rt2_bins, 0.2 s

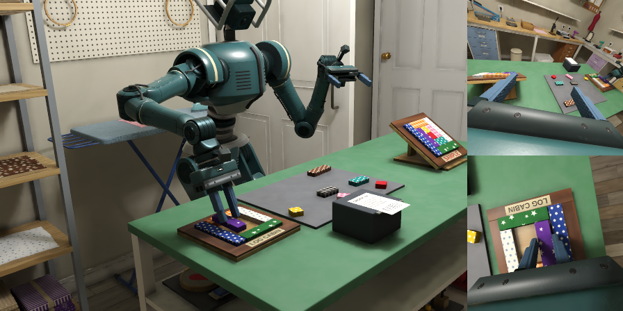R 483 -589 55, 40 -5 -92, -14 -99 -1, 28. L 429 178 260, 78 -56 -28, -58 -82 5, 110. Base. Camera 1146 -1352 481, -62 74 -27, 78 63 -5

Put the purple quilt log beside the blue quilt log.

0 129 128 126 128 128 128 254 128 128 128 128 128 128 0 128 128 128
